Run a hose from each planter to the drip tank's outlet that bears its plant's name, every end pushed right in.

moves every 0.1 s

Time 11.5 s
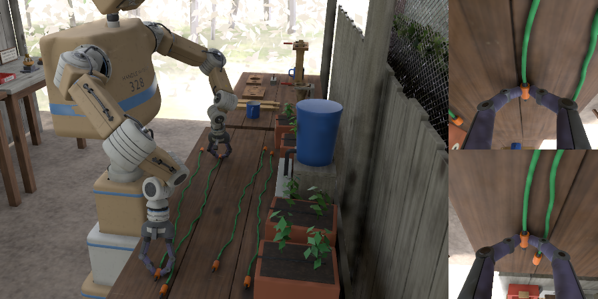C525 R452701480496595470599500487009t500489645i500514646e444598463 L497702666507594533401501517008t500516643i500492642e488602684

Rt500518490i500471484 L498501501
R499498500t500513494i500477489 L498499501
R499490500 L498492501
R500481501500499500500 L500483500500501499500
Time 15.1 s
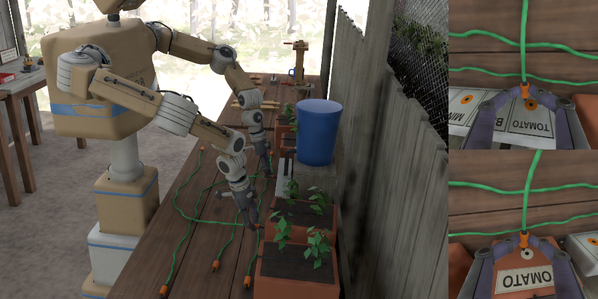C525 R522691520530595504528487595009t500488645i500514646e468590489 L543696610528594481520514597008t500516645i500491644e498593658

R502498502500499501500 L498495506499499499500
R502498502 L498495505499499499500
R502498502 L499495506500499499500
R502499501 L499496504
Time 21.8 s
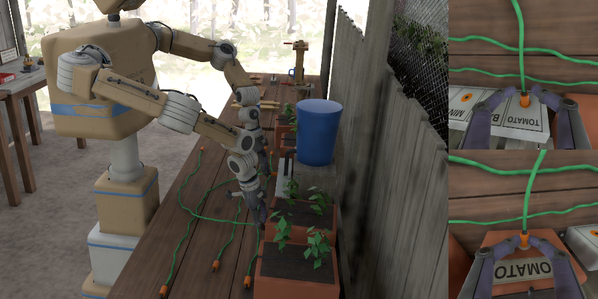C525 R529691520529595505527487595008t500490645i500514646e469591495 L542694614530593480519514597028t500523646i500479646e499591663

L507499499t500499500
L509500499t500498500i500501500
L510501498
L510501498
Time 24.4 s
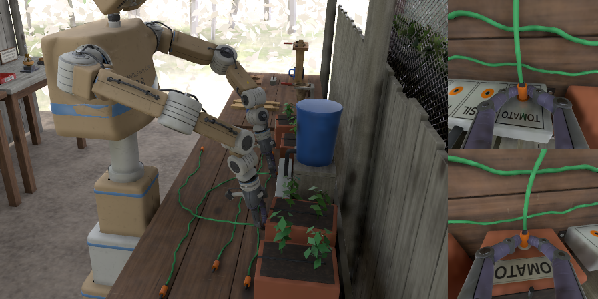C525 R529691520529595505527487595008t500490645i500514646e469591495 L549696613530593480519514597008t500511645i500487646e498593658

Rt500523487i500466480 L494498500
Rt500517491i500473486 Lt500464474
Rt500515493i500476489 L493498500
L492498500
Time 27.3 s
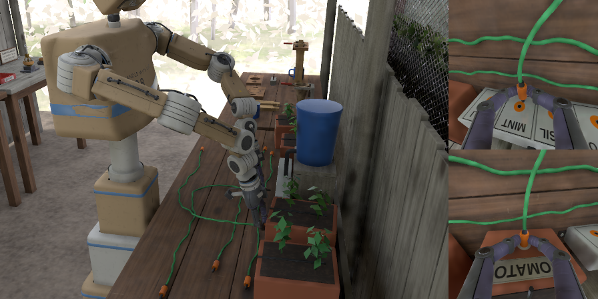C525 R529691520530595505527487595009t500489645i500514646e469591495 L535696583526591469520526594008t500511644i500486646e496598644

Rt500518491i500473486 L502499493
Rt500516492i500476488 L500499499499500500500
hold
hold
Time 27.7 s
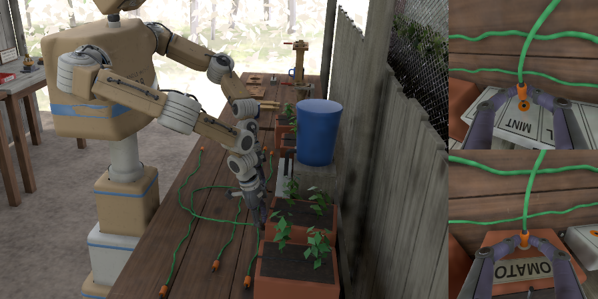C525 R529691520530595505527487595009t500489645i500514646e469591495 L536696580526591467521528594008t500511644i500486646e496599643

hold
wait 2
Rt500519490i500471485 L501498500
Rt500523487i500466480 L504498500t500468479i500547464
Rt500526485i500462476 L505498499
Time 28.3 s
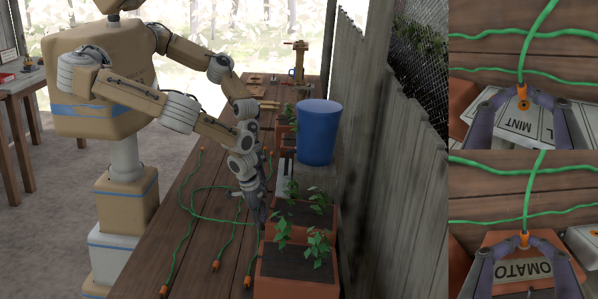C525 R529691520530595505527487595009t500489645i500514646e469591495 L537696580526591467521529594008t500511644i500486646e495599642

Rt500525485i500463477 L505498499
Rt500519490i500470484 L506498500
Rt500515492i500476488 L508498500
Rt500515493 L508498499
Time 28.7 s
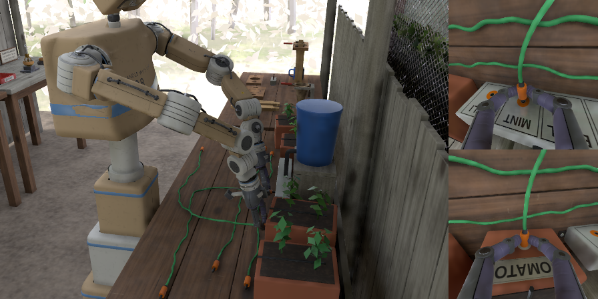C525 R529691520530595505527487595009t500489645i500515646e469591495 L540696579525591467521528594008t500511644i500486646e495599639

L508498499
Rt500519490i500471484 L508497500500499499500
Rt500523487i500466480 L506497500
Rt500526485i500462476 L507496501
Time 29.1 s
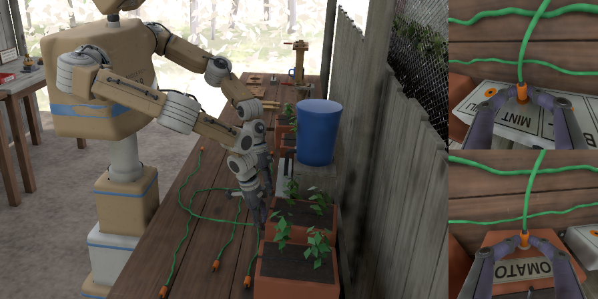C525 R529691520530595505527487595009t500489645i500514646e469591495 L542696579525591467521528594008t500511644i500486646e494600636

Rt500529482i500458472 L508496501
Rt500531479i500455467 L509496501
Rt500532478i500453464 L510496501
Rt500532478
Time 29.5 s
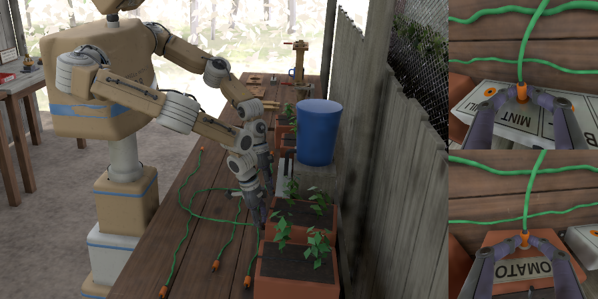C525 R529691520530595505527487595007t500491645i500514646e469591495 L543696579525591467521528594007t500510644i500486646e493600634

hold
hold
L502496501
L500496501
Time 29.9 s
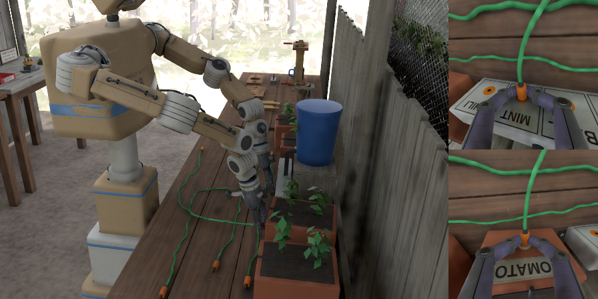C525 R529691520530595505527487595007t500491644i500514646e469591495 L543696578525591467521528594007t500510644i500486646e493600634

L498497501
L497497501
L496497501
hold
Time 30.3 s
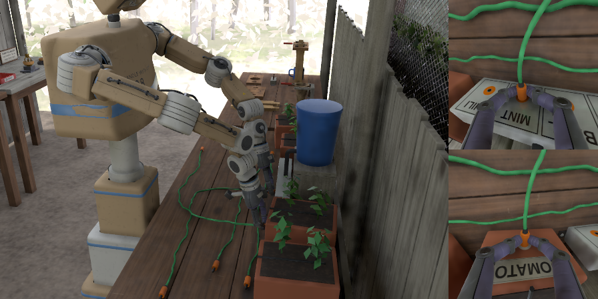C525 R529691520529595505527487595007t500491644i500514646e469591494 L543696579526591467520528594007t500510644i500486646e494600636

L497497501
hold
Rt500523487i500463478 Lt500475486i500539476
R498498500t500508496i500486494 L497496501t500491496i500515494
R498497500t500499500i500501500 L497495501t500501500i500499500
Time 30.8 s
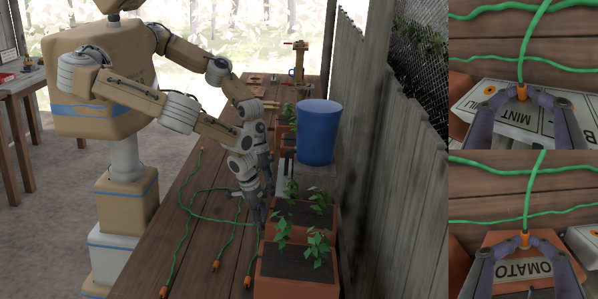C525 R529691520530595505527487595009t500490644i500515646e469590494 L543696578526591467520528594009t500512645i500486647e494600636

Rt500497500i500503500 Lt500503500i500497500
R498496501t500495500i500504500 L497495502t500504499i500496499
R496493501t500485501i500511500 L494489505t500512500i500489499
R494488500i500509500 L491481510t500513501i500491500
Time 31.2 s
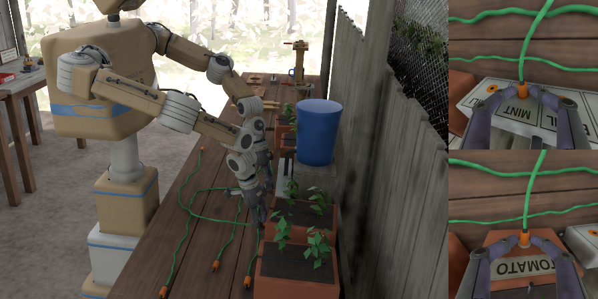C525 R528689520529595505527487595028t500479645i500523647e469590493 L542693580526591467520528594026t500521645i500478646e495598639

R491482499499502499500i500506500 L490474523501497500500t500508501e512478532
R488477497499505499500i500501500 L490471536502494499500e512475538
R485477491498508499500 L492475546503491499500
R485481485498509499500 L495483550504490499500
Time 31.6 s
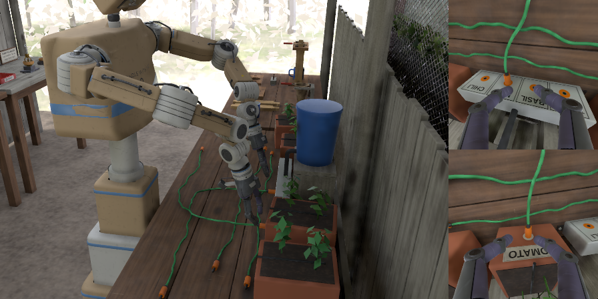C525 R523680517531595500535488593036t500474646i500526647e468584487 L539683596531591473511525596035t500526646i500474646e500589656

R486487479497509499500 L499488553505489499500
R487493476497509500500 L501492552505489499500
R488496473497509500500 L502494553504489500500e496491529
R490499473498509499500 L503496552504489500500
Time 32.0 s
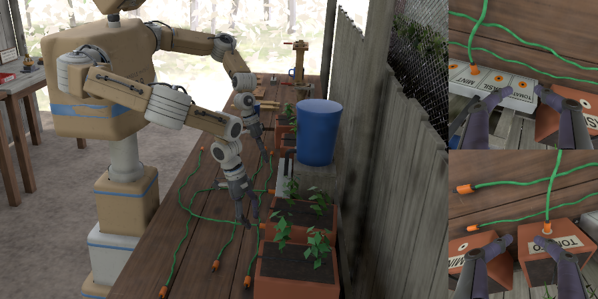C525 R519678506532595492547492588036t500474646i500526647e465582480 L540680618536592484496519598035t500526646i500474646e499584671

R491501473497509499500 L505498552505489500500
R491503473497509500500e496500494 L506500552505489499500
R492504472497510500500 L508502552505489499500
R494505472497510499500 L509504552505489500500
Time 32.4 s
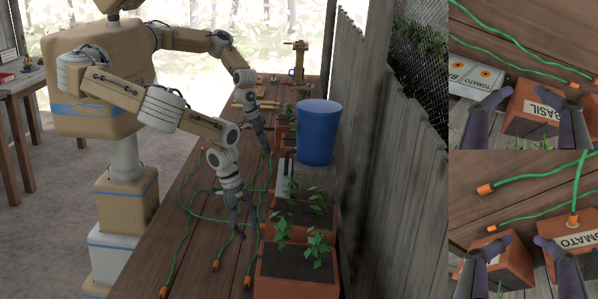C525 R515680494531594484558495581036t500474646i500526647e462582475 L544681640538592496480512597035t500526646i500474646e496583682

R495507473497509499500 L511506551504489500500
R495508473497509500500 L512507550504489500500e496501508
R495509474497509500500 L513509550505489501500
R496509475498509500500 L513509547505489501500
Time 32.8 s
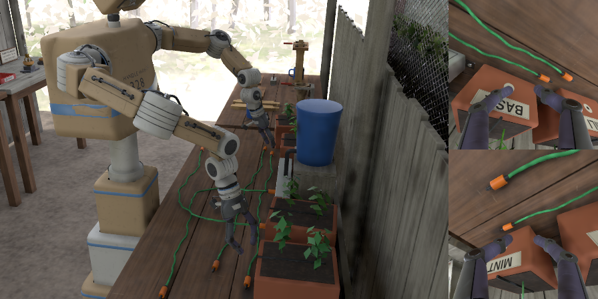C525 R514684483528593476569497573036t500474646i500526647e460584473 L550685662537593508465506593035t500526646i500474646e493584686

R497509475497509500500 L512509546505489501500
R497508479497509500500 L511507539505490500500
R497505485498507500500 L508505529504492500500
R498503490499504500500 L504502517502494500500
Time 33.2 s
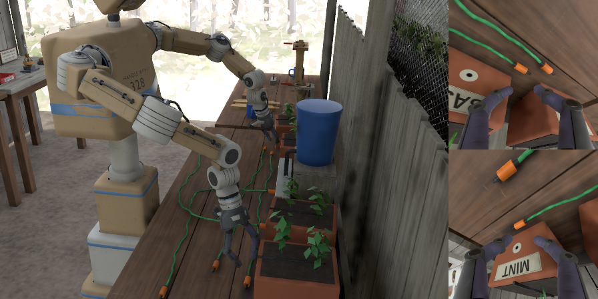C525 R513687475525592471576500564036t500474646i500526647e459587473 L555688677534592518453501588035t500526646i500474646e493587685

R499500494499502499500 L501500509
R499499499
hold
hold
hold
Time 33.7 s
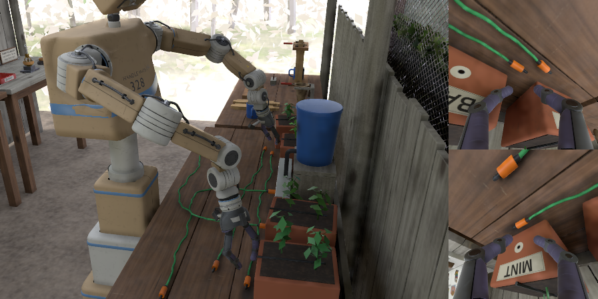C525 R513688474525592470577500564036t500474646i500526647e459588473 L556688679534592519451500587035t500526646i500474646e493588685

hold
L499498499
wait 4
Le498509500
Le494515503
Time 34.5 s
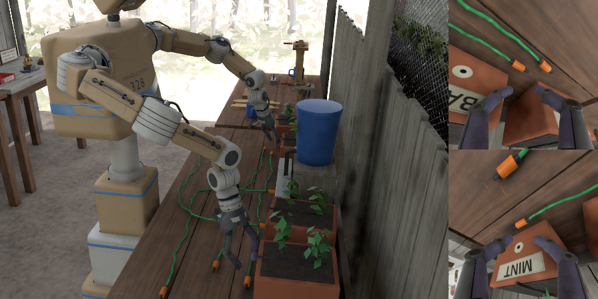C525 R513688474525592470577500564036t500474646i500526647e459588473 L556688678534592519451500587035t500526646i500474646e493589685

Le493517503
Le493517502
Le493517501
Le493517500
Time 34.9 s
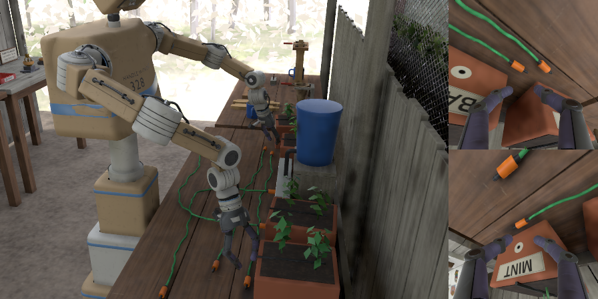C525 R513688474525592470577500564036t500474646i500526647e459588473 L556688678534592519451500587035t500526646i500474646e489596688

Le494516499
Le494516498
L499498499e493516497
Le493517496
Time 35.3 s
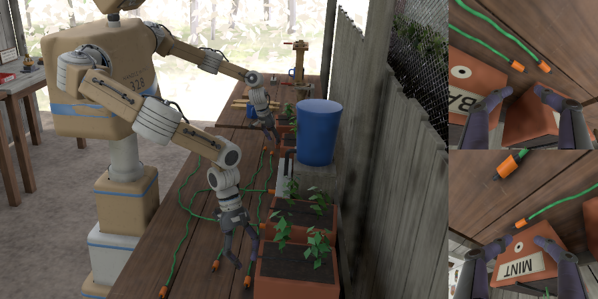C525 R513688474525592470577500564036t500474646i500526647e459588473 L556688678533592519451500587035t500526646i500474646e486602688

Le493517496
Le493517495
Le492516494
R498503499500501500500 L499503499501499499500
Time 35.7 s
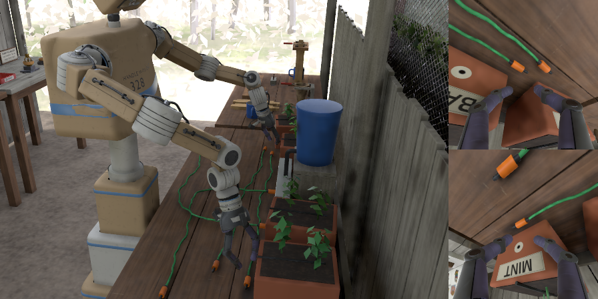C525 R513688474525592470577500564036t500474646i500526647e459588473 L556689678533592519451500587035t500526646i500474646e482609687

R497511498500503500500 L499512497501498499500
R497519497500505500500 L500519497500497500500
R498522498500506500500 L500523497500497500500
R498519499500504500500 L499520499
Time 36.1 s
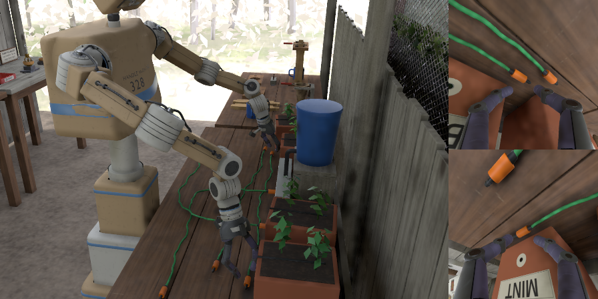C525 R512696473522592468581500558036t500474646i500526647e460593477 L556698677532592521448499585035t500526646i500474646e482612682

R498513500 L498514500500499499500
R495508502500505500500e504507511 L496507499500495499500
R490506504500512500500e506508514 L492503498500487500500
R488504506500517500500 L490500497500483500500
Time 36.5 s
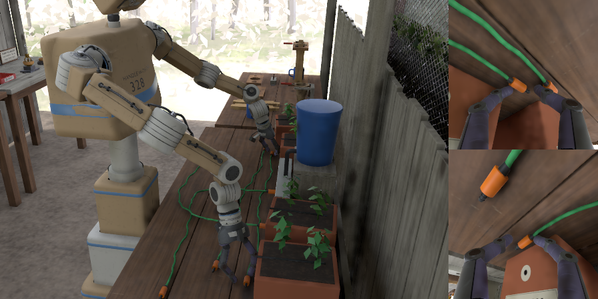C525 R510700474519592466588500548036t500474646i500526647e461597481 L554701677530592524438500578035t500526646i500474646e482615679

R489503505500519500500 L490499497500482500500
R489502506500519500500 L491498497500481500500
R490501505500519500500 L492498496500481500500
R491501503500519501500 L493497496501481500500
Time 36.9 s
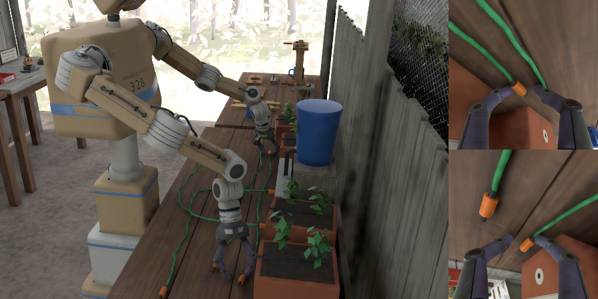C525 R507701476509592462598499521038t500474646i500528646e462600486 L551702676522592531419500558035t500526646i500474646e483616675

R493500499500519501500 L494497496501481500500
R493501497500519501500i500497500 L494498495500481500500
R494501496499518501500i500497500 L493498495500482500500
R495500496500515501500 L494497496500485500500
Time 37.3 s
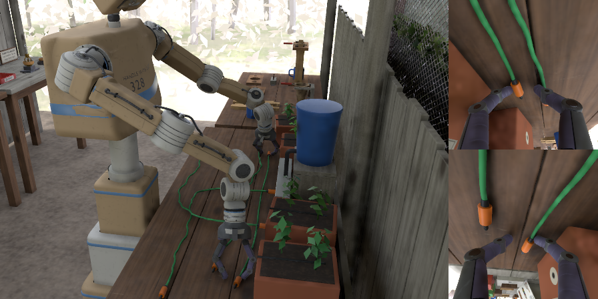C525 R505701476498592461600500495036t500474646i500526646e464603495 L549702675513592536406500534035t500526646i500474646e485616668

R496498497500511500500 L495497497500489500500
R496499499500509500500 L496498498501491500500
R498501501500507498500i500499501 L497498498501493500500
R497501501501506499500i500500501 L496498498500493500500
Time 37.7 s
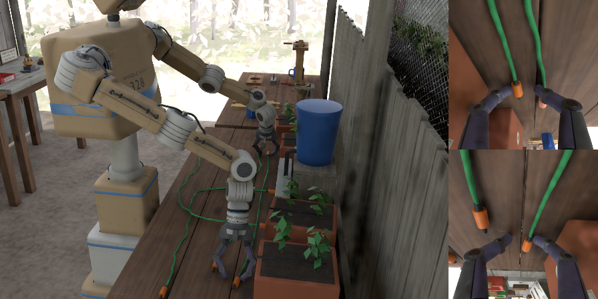C525 R505701475494592461598499482034t500473645i500524646e466606505 L548702674508592538402499521035t500526646i500474646e487614664

R495498499500506501500t500500501e501502518 L496497498500495500500e501499493
R495498498i500501501e500500516 Le500495494
Ri500503501e498498500 L498497500500499499500
Ri500502500e497500491
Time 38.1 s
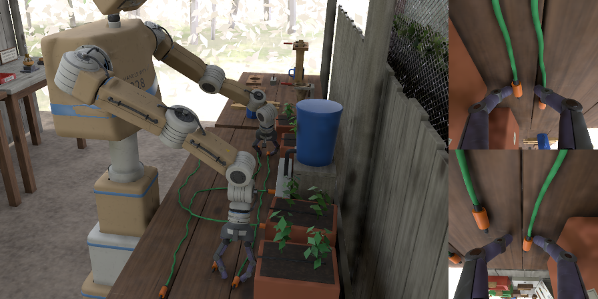C525 R505701475491592462597500478035t500473646i500525647e467605509 L548702674507592538402500517036t500526646i500474646e487615663

Re498500494 L497497500500500500500
Re498504508
Re499505508 L498498499
Ri500502500e498505508
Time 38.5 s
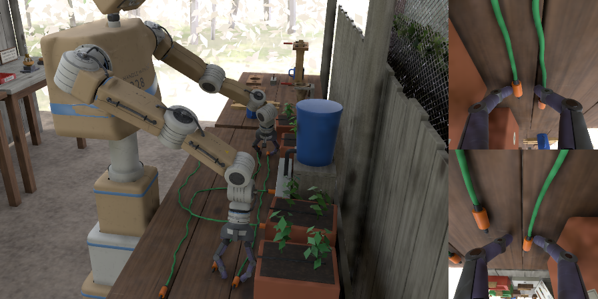C525 R505701475491592462597500478035t500474646i500525646e466605508 L548702674506592538402500517035t500526646i500474646e488614663

Re498505508
hold
Rt500499500
R497495500
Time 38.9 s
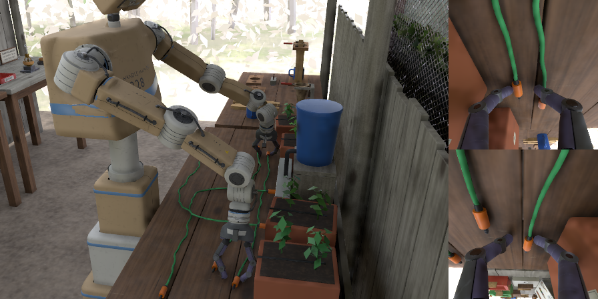C525 R505701475491592462597500478036t500474646i500526646e466605508 L548702674507592538402500518035t500526646i500474646e488614662

R502488500501499498500i500501501e502496499 Li500499501
R503481500e502491484
R494479492500495501500i500499500e499485457
R491481485499490501500e495482448
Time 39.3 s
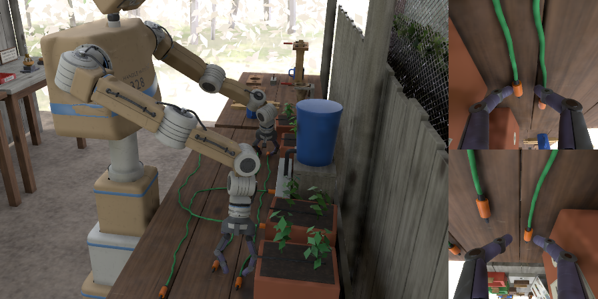C525 R505695473494592461599500483036t500473646i500526647e466602499 L548702674507592538402500518035t500526646i500475647e488614662

R491496487500487501500
R495512494501487500500
R497517499500492500500
R499512500
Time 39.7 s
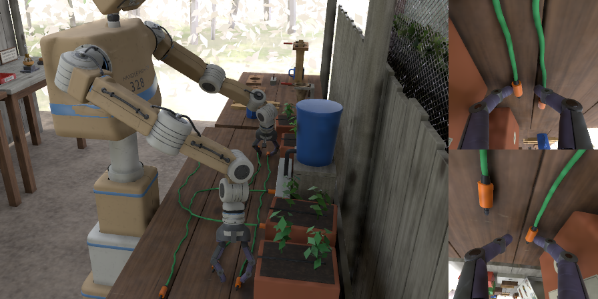C525 R504699470499592461600500497036t500473646i500526647e463601490 L548702674507592538402500518035t500526646i500474647e488614663

R498506503500506500500
R499501505500513499500
R506497506500514496500e506508539
R499498504500512499500e504505530 Li500498500
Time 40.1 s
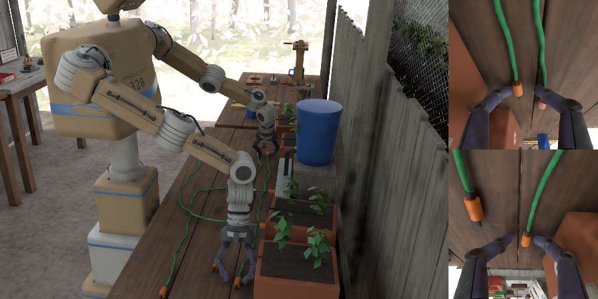C525 R507701472496592461598497482033t500473646i500523646e465605501 L548702674507592538402500518035t500526646i500474647e488614662

R490500502500512501500e502502513
R486500500500511503500i500506500e501499501
Ri500502500e500499497
R495498500500502501500
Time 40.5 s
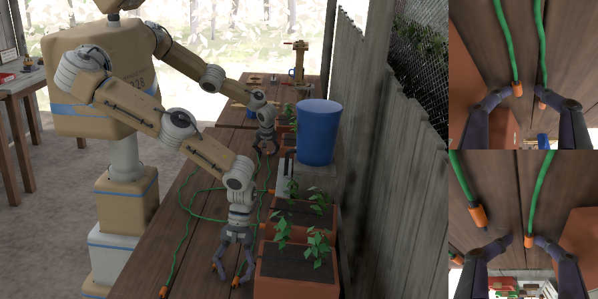C525 R504701473489592462596500471035t500475646i500526646e466605504 L548702674507592538402500518036t500526646i500474646e488613662

hold
hold
Li500499501
Rt500505500i500496500 L497498498t500496500i500504500
R496498499 L496498494
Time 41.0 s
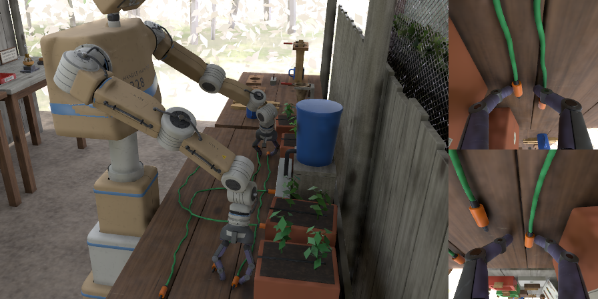C525 R504701473488592462595500470036t500474646i500527646e466605504 L548702674507592538402500517035t500525646i500474647e488614662

R496499498t500505500i500495500e498503493 L496499493t500496500i500505500
Rt500505500i500496500e498503493 L496499495t500496500i500505500
Rt500505500i500496500
Rt500505500i500496500 Lt500496500i500504500
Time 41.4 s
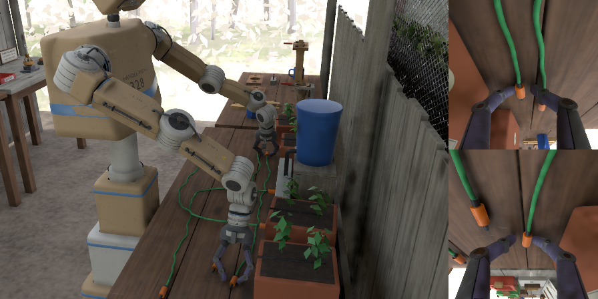C525 R503701472488592462596501470025t500480646i500522646e465606503 L548702672507592538402500518024t500520645i500479646e487614662

Rt500505500i500496500 Lt500496500i500505500
Rt500505500i500496500
Rt500506500i500496500 Lt500496500i500505500
Rt500506499i500496500 Li500505500
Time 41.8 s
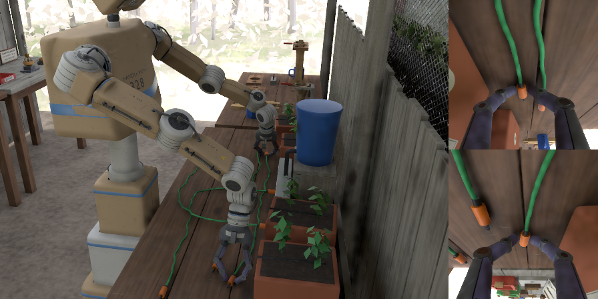C525 R503701472487592463595501470017t500485647i500518646e465606503 L548702672507592538402500518016t500515645i500482647e487614662

R499499499t500506499i500496500 Lt500496500i500505500
Rt500506499i500496500 Lt500496501i500505500
Rt500505498i500493498 Lt500501500i500501499
Rt500517492i500475488 Lt500490495i500518492
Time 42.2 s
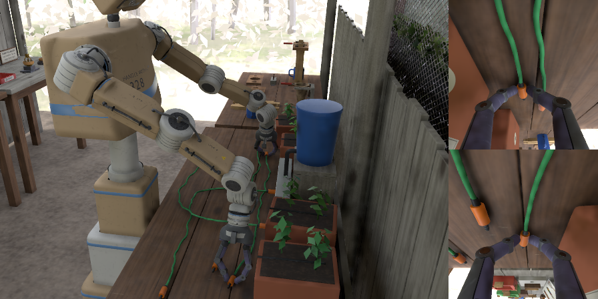C525 R503701472488592462595501470012t500488646i500516646e465606503 L548702672507592538402500518013t500513646i500483647e487614662

Rt500528483i500460474 Lt500478487i500535480
R498499500t500531479i500456468 Lt500469480i500545469
Rt500531480i500456469 Li500543470
hold
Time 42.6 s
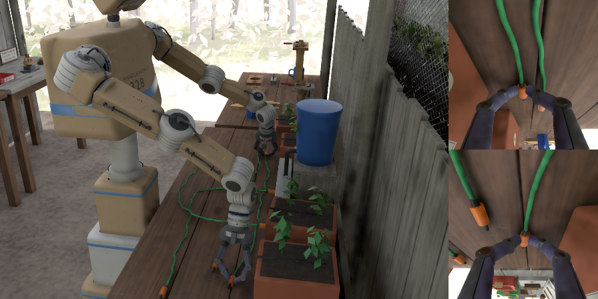C525 R503702472488592462595501470008t500490645i500514645e465606503 L547702672507592538402500518008t500511644i500486645e487614662

Rt500530481 L497499500
Lt500471482
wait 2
R499490500e496500486 L498494500
R499480501500499499500e495498476 L497489500500501500500
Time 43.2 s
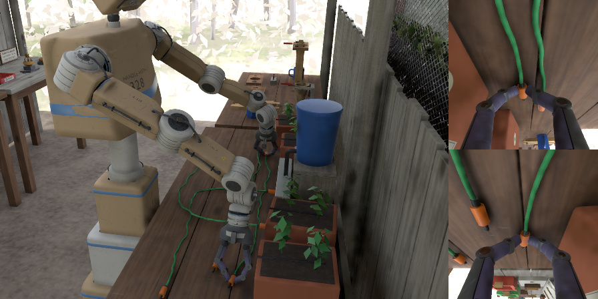C525 R504701473488592463595501470008t500490645i500514645e465606501 L547702672506592538402500518008t500511644i500486645e487614662

R500469505500494498500e493494469 L497482500500504501500t500473484i500540474
R499464510500490498500 L496479501500508501500t500478488i500534481
R499470512500490498500 L497480501500509501500t500475486i500538477
R504479514500491497500e503490494 L497486502500508502500t500478488i500534480
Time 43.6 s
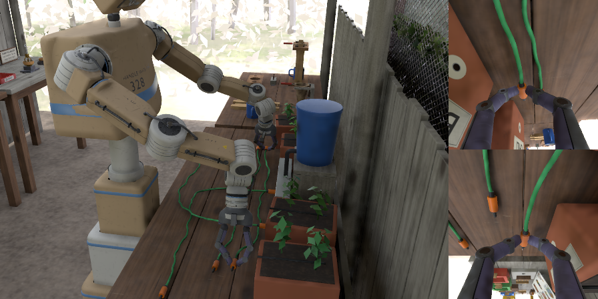C525 R505689475495592461598497480008t500490645i500514645e461604488 L547695672509592538403499526008t500511644i500486645e485615668

R505484514500492498500e511478499 L498489502500507502500i500533481
R501486510500493500500t500525486i500462476e511475498 L498489503500506501500t500484493i500525488
R498486511500492500500t500520490i500469483e507481497 L497489503500507501500t500487495i500521491
R502483521501488498500t500517492i500473486e506484499 L496484505501511502500t500487494
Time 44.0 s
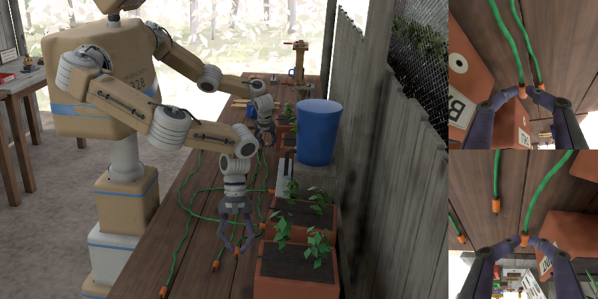C525 R507683481502592461600495493009t500489645i500514645e464596486 L547691673511592537407497537009t500512645i500486646e484616671

R506481531501483497500t500514494i500478490e507483502 L495480509501515503500
R507485537501481497500e509483507 L494481513501516503500
R506490539501482497500e509485510 L494483515501516503500t500483491i500526487
R506495540501482497500e508492513 L495486517501516503500t500484492i500524488
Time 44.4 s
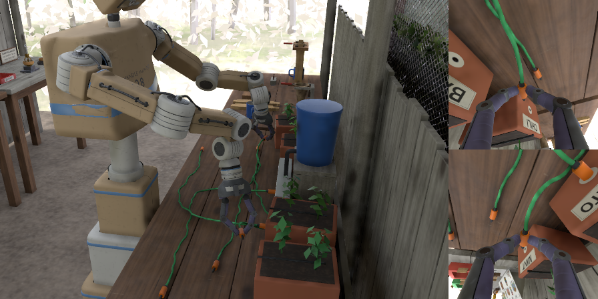C525 R511677496517592464598490519009t500489646i500514646e467589487 L546683678516592535418493557009t500511645i500486646e483615677

R506498541502481497500 L494489519502516503500t500487494i500521490
R506501540502481497500 L494493520502516503500
R505503539503481496500 L495496521502517503500
R505505539503481496500 L495499522502516502500
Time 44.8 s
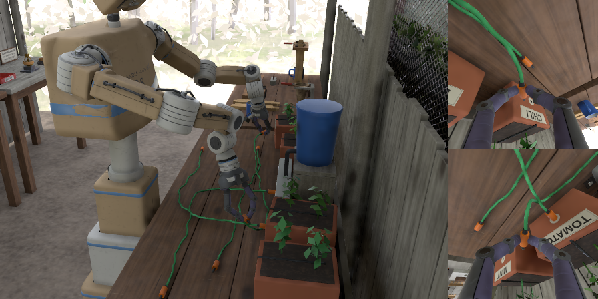C525 R514678513530591472588485545009t500489646i500514646e469590492 L545681687521592533435488575009t500511645i500486646e479614686

R505506540503481497500 L495501522502516502500
R505506540503481497500t500518491i500473487 L496502521502516502500
R505507538504481497500t500521489i500469483e502503511 L496503520502517502500
R506508537504481497500t500524486i500465479 L497504520502517501500
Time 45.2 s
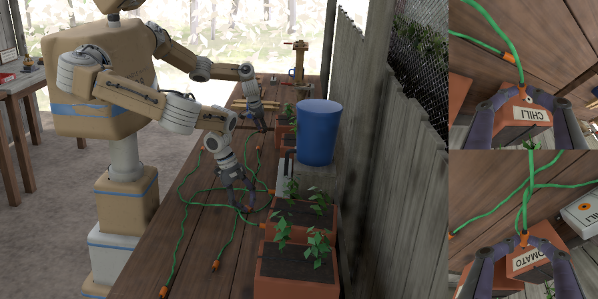C525 R518681531540591486571479567009t500489645i500514646e470592497 L544683697526592530456483588009t500511645i500486646e474611695

R507509537504481497500t500527484i500462475 L497505520502516501500
R507510537504481498500t500530481i500458471 L498506520503516501500
R508510536504481498500t500531480i500457469 L499506520503516501500
R510513535504481498500 L501508519502517501500
